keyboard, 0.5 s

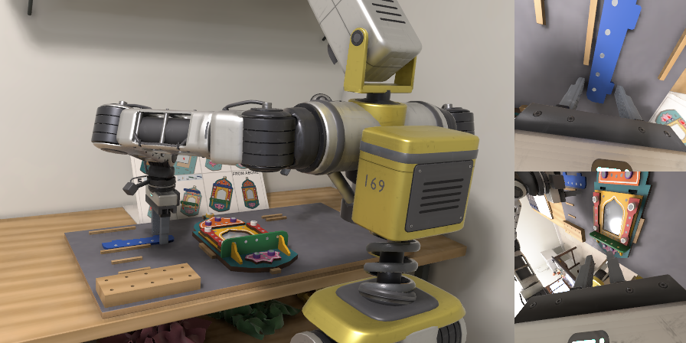R 88 296 1235, -46 71 -54, 46 71 54, 24. L -214 477 1166, 0 100 -1, -47 0 88, 56. Base. Camera 509, 2 25 97, 100 -7 0

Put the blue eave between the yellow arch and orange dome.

L> f4 x23
